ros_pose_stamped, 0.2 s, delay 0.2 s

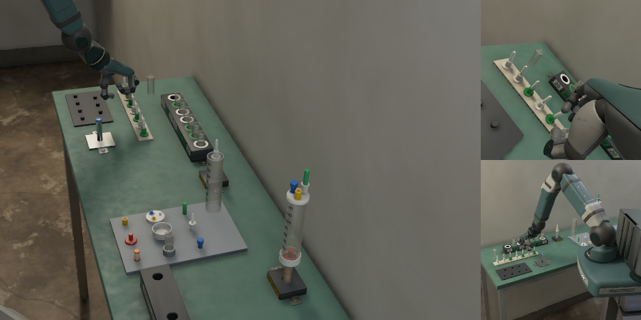R 389 -437 84, -1 1 -100, 58 -81 -1, 17, tips 17 25 107, 17 70 107, 6 43 74. Base. Camera -1209 -820 980, 83 2 -56, 6 -100 6
pose: {position: {x: 0.3892, y: -0.4369, z: 0.0839}, orientation: {x: -0.952, y: -0.305, z: 0.002, w: 0.004}}
gripper: {position: 0.0170}
thumb: {thumb_x: 0.0169, thumb_y: 0.0245, thumb_z: 0.1067}
index: {index_x: 0.0171, index_y: 0.0696, index_z: 0.1074}
middle: {middle_x: 0.0061, middle_y: 0.0434, middle_z: 0.0743}
base: {forward: 0.0000, left: 0.0000, turn_left: 0.000}

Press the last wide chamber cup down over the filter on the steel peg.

pose: {position: {x: 0.4890, y: -0.4653, z: 0.0812}, orientation: {x: -0.936, y: -0.352, z: -0.002, w: 0.001}}
gripper: {position: 0.0172}
thumb: {thumb_x: 0.0168, thumb_y: 0.0245, thumb_z: 0.1067}
index: {index_x: 0.0172, index_y: 0.0700, index_z: 0.1074}
middle: {middle_x: 0.0062, middle_y: 0.0434, middle_z: 0.0744}
base: {forward: 0.0002, left: 0.0000, turn_left: 0.000}
